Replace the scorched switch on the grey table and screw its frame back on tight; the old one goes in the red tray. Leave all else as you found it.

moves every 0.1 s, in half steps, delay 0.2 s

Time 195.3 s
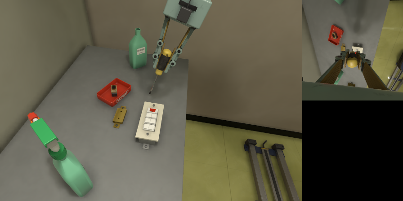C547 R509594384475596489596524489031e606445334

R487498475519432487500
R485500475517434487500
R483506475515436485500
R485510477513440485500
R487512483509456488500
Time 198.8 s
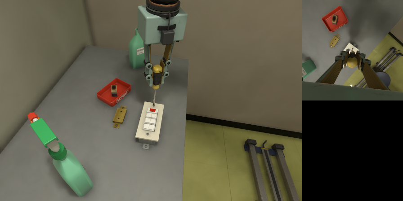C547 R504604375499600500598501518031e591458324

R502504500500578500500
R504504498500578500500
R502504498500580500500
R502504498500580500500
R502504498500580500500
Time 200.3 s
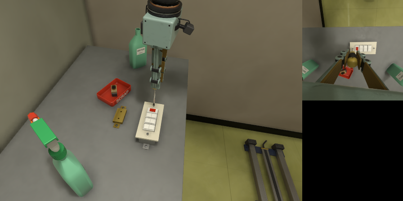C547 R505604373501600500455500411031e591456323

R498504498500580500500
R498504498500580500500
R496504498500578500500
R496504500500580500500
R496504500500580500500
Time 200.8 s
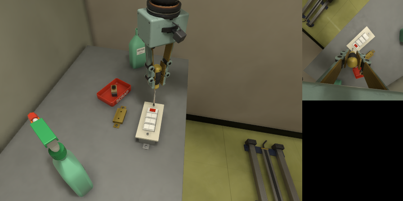C547 R504604373501600500407500464031e591457323

R498504500502580500500
R498504500502580500500
R498504500500580500500
R496504502500576500500
R498504502500562500500
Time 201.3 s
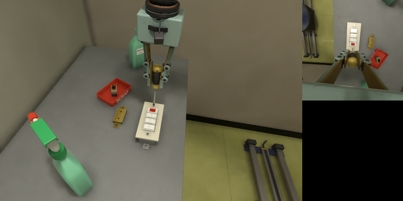C547 R503604373501600499408501538031e590458323

R498504500502544500500
R500504500502524500500
hold
hold
R500498500500500500500
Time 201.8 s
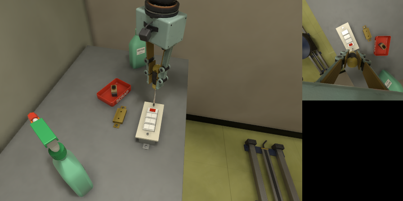C547 R503604373500600500426500568031e590458323

R500494500500498500500
R500488500500486500500
R500484500500470500500
R502486498500448498500
R502490498500430498500
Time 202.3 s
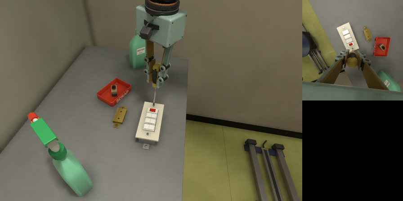C547 R503602373500600499419500559031e591457323

R502494498500422500500
R504492500500422500500
R504492500500422500500
R504492500500422500500
R502492500500422500500
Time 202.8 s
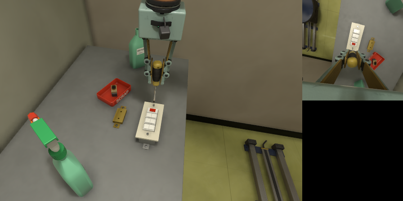C547 R504600373501600500400501492031e591455322

R502492500500420500500
R502494502500420498500
R504494502500422498500
R502492502500422500500
R502492502500422500500
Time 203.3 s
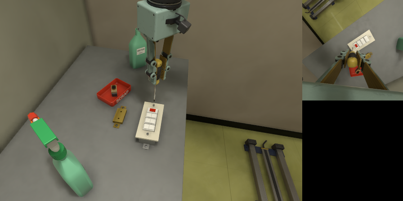C547 R505598373501600500432501426031e592454322

R502492504500422500500
R500494504500422500500
R500494504500422500500
R500496504500422500500
R500498504500422500500
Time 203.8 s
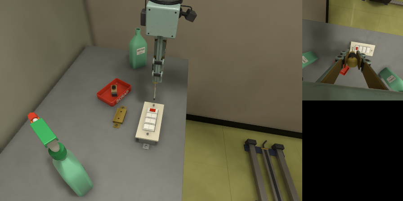C547 R505596374500600501500501400031e593452322

R500498502500422500500
R500500502500422500500
R498500502500422500500
R498500502500422500500
R498500502500422500500
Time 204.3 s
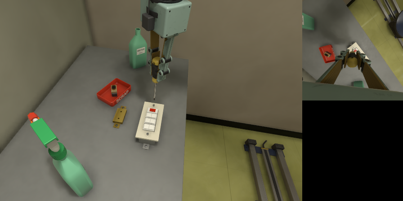C547 R505596375500600501568501426031e593452323

R498500502500422500500
R496500502500422500500
R496500502500422500500
R496500500500422500500
R496498500500422502500
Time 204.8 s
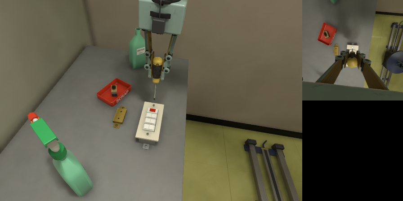C547 R504596375500600500600500492031e593453323

R496498500500422502500
R498500500500422500500
R498500498500424500500
R498500498500438500500
R500498498500456500500
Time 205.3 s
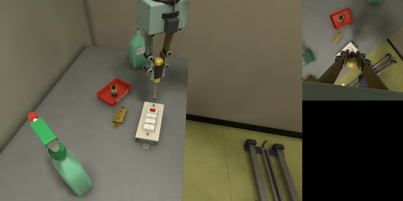C547 R503596375499600500579501561031e593454323

R500500500500478500500
R500500500500492500500
hold
hold
R500510500
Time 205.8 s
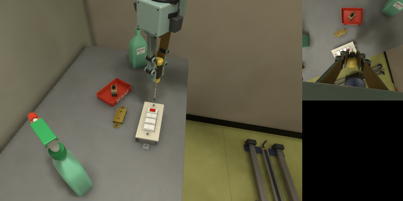C547 R503596375499600500564501576031e592454323

R500522500
R500532500
R500530500
R500524500500500500500
R500518498500504500500
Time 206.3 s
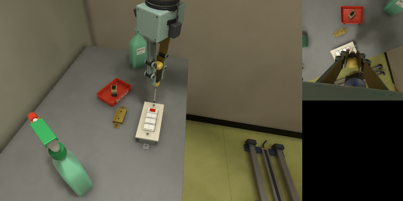C547 R503602375500600500565501576031e591457324

R500508500500520500500
R502504500500540500500
R502504502500560500500
R502504502500572500500
R502504500500578500500
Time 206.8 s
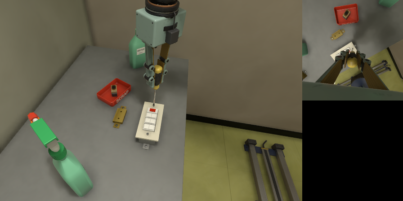C547 R503604375500600500583500555031e591458324

R504502500500578500500
R504502500500578500500
R502502500498578500500
R502504500498578500500
R504504498500578500500
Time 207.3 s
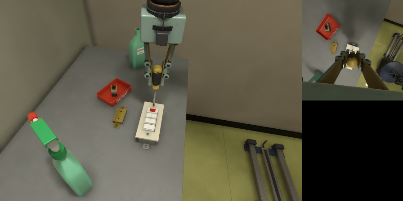C547 R504604375500600500599500485031e591458324

R502502498500578500500
R502502498500576500500
R502504498500576500500
R502504498500576500500
R502504498500578500500
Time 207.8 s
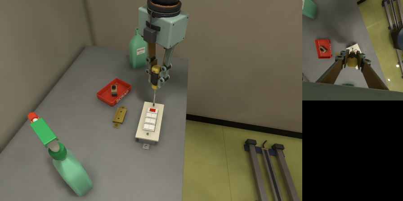C547 R505604374500600501563500423031e591457324

R500504498500578500500
R500502496500576500500
R500502496500576500500
R500502498500578502500
R500504498500578502500
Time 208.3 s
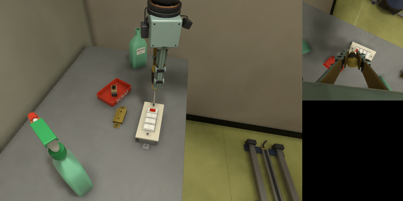C547 R505604374501600501495501400031e591456323

R498502498498578500500
R498502498500576500500
R498502498500578500500
R498502498500578500500
R496502498500578500500
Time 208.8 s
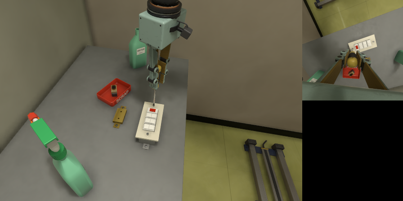C547 R505604373500600500429501429031e591457323

R496502498500576500500
R496502500500578500500
R498502500500578500500
R498502500500578502500
R498502500500578500500
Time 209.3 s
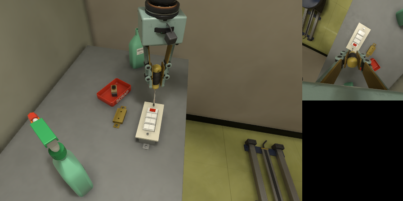C547 R504604373501600500400501495031e590458323

R496502502500578500500
R496504502500576500500
R498502500502562500500
R500502500500542500500
R500502500500522500500
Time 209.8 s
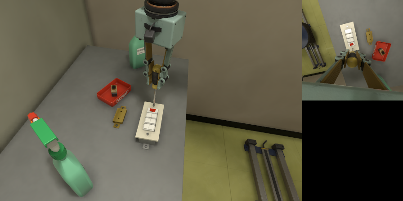C547 R503604373501600500420501560031e590458323

hold
hold
hold
R500498500
R500494500500498500500
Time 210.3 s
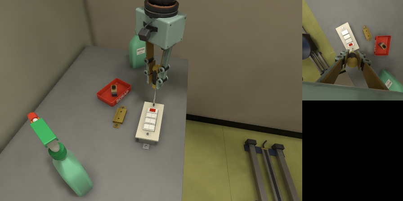C547 R503604373500600500426501568031e590458323

R500488500500484500500
R502484500500468500500
R502486498500448500500
R502490498500430500500
R502492498500422500500
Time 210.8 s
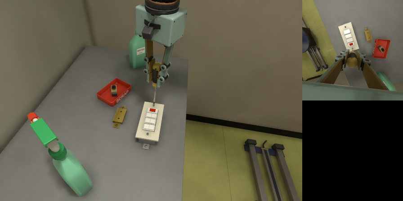C547 R503602373500600500413500549031e591456323

R504492500500422498500
R504492500500422498500
R502492500500422500500
R502492500500422500500
R504492502500422500500
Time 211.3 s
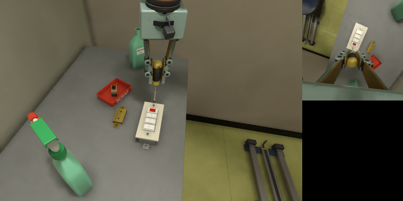C547 R504600373501600500403501477031e591455322

R504494502500422500500
R502494502500422500500
R502492502500422500500
R502492502500422498500
R502492504500422500500
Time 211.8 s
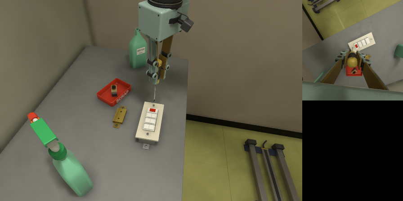C547 R505598373500600501444501417031e593453322

R500494504500422500500
R500494504500422500500
R500496502500422500500
R500498502500422500500
R500500504500422500500
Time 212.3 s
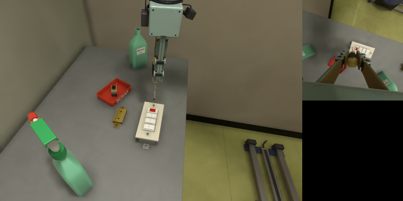C547 R505596374500600501515501401031e593452322

R498500504500422500500
R498500502500422500500
R498500502500422500500
R498500502500422500500
R498500502500422500500
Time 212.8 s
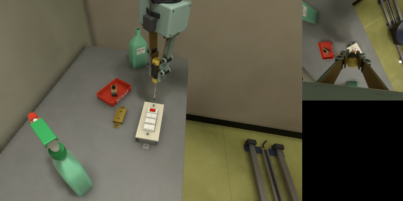C547 R504596375500600500578500437031e593453323

R498498502500422500500
R496500502500422500500
R496500500500422500500
R496500500500422502500
R498498498500420502500
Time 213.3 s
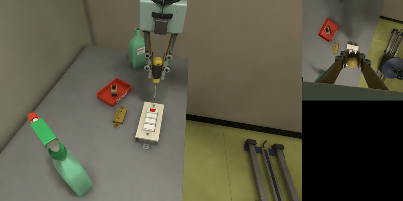C547 R504596375500600500600500506031e592454323

R498498498500420500500
R496500498500424500500
R498500500500440500500
R500500500500456500500
R500498500500476500500
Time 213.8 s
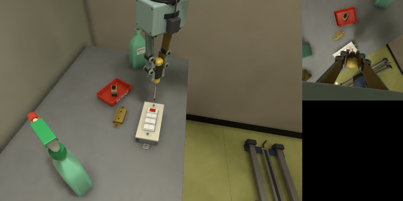C547 R503596375500600500573500569031e592454323

hold
hold
R500500500500500500500
R500502500
R500510498
R500522498
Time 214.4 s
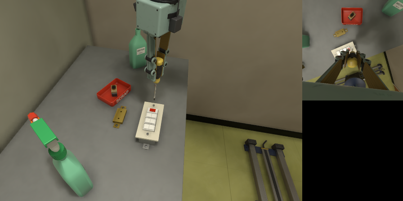C547 R503596375500600500565500576031e592454323

R500530500
R500532500
R500524500
R500516500500504500500
R502508500500520500500
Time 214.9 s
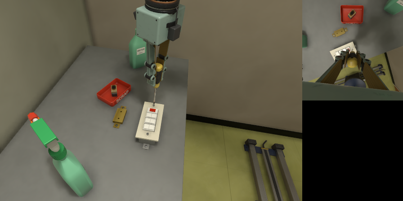C547 R503603374500600500565500576031e591458324

R502506500500540500500
R502504500500560500500
R502504502500572500500
R502504502500578500500
R504504500500578500500
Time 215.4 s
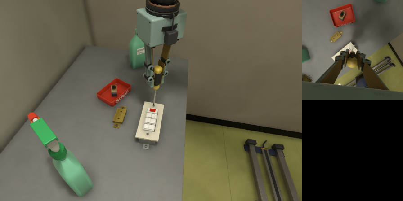C547 R503604375500600500590500543031e590458324

R502504500500578500500
R502504500500578500500
R502504500500578500500
R504504498500578502500
R504504498500578502500
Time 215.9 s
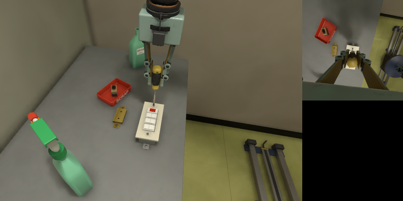C547 R504604375500600500596500471031e591458324

R502504498500578500500
R500504498498578500500
R502504498498578500500
R502504498500578502500
R500504498500578500500
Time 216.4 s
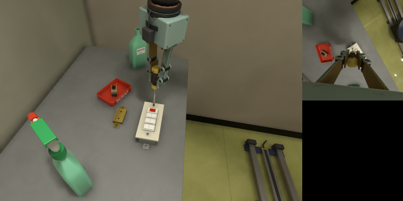C547 R505604374500600501552501414031e591457324

R500504498500578500500
R500504498500578500500
R500504496500578502500
R498504498500578500500
R498504498500578500500
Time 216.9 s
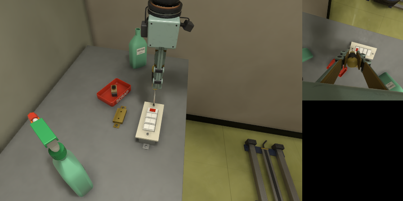C547 R505604374500600501481501402031e591456323

R498504498500576500500
R498504498500578502500
R498504498500578500500
R498504498500578500500
R496504498500578500500
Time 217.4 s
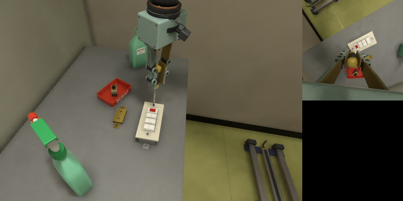C547 R504604373501600500420500440031e591457323

R498504500500578500500
R496504500500578500500
R498504500500578500500
R498504500502578500500
R498504500502578500500
